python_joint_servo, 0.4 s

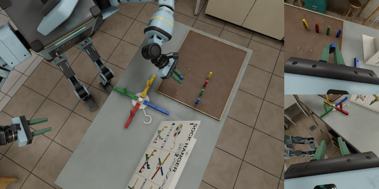R joints 61 64 -5 107 -61 88 -49, 458 -314 171, 11 81 -58, 99 -13 0, 37. L joints 141 47 -116 110 -134 75 98, 640 305 116, 71 32 -63, 42 -91 1, 14. Torso joints 343. Base. Camera 919 -109 1058, -33 21 -92, 61 79 -4
right.servo_j([1.068, 1.113, -0.088, 1.871, -1.059, 1.540, -0.853])
right.gripper.move(0.037)
left.servo_j([2.459, 0.823, -2.028, 1.918, -2.346, 1.306, 1.718])
left.gripper.move(0.014)
torso.move(0.343)
base.move(0.000, 0.000, 0.000)

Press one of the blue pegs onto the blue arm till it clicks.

right.servo_j([1.065, 1.113, -0.087, 1.870, -1.059, 1.539, -0.854])
left.servo_j([2.412, 0.563, -1.967, 1.817, -2.288, 1.412, 1.826])
left.gripper.move(0.000)
